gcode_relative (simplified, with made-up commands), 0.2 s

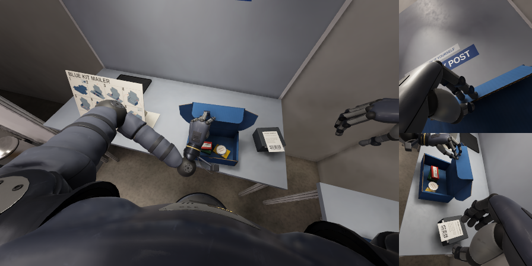R 357 -370 357, 0 0 -100, 50 87 0, 40, tips 15 19 124, 21 74 125, 4 74 125, -12 75 122, -27 77 109. L 464 19 214, 91 -25 -33, -34 0 -94, 5, tips 13 -36 125, 28 -50 125, 2 -62 127, -10 -41 57, -21 -41 52. Base. Camera 115 11 669, 51 8 -85, 16 -99 0

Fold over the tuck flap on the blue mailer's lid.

T1 G91 G1 X0.0 Y0.0 Z0.0 A0.0 B0.0 C0.0 S39.7
T2 G91 G1 X3.8 Y0.5 Z-4.6 A0.2 B-1.5 C-0.2 S0.0
T2 M100 (thumb) 0.0 -0.8 -1.0
T2 M100 (little) -0.5 -1.3 -1.1
